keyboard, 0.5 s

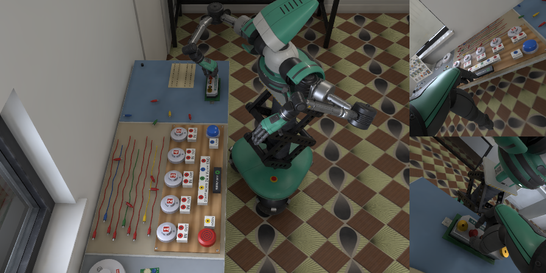R -20 1491 1688, 0 100 2, 100 0 -6, 12, tips 15 28 124, 16 66 125, 6 44 70, -10 41 62, -22 40 57. L 221 1318 1100, 0 100 0, 98 0 20, 96, tips 15 12 123, 21 -106 124, 4 -106 125, -13 -107 122, -28 -104 102. Base. Camera 1563, -3 77 64, 100 4 0

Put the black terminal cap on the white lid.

R> r28 x1 middle 0 0 3 ring 0 -1 2 little 1 -1 3
